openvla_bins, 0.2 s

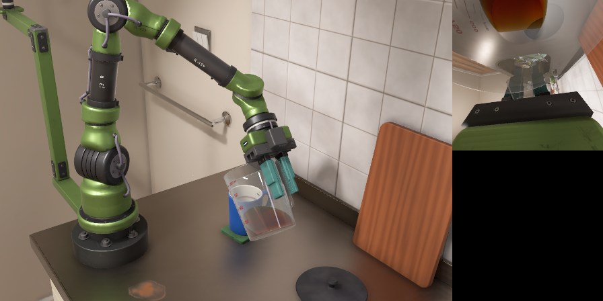R 114 77 985, 32 92 -25, 87 -18 46, 22. Camera 698, 0 -90 -43

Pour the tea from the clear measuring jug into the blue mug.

135 140 126 127 140 127 0
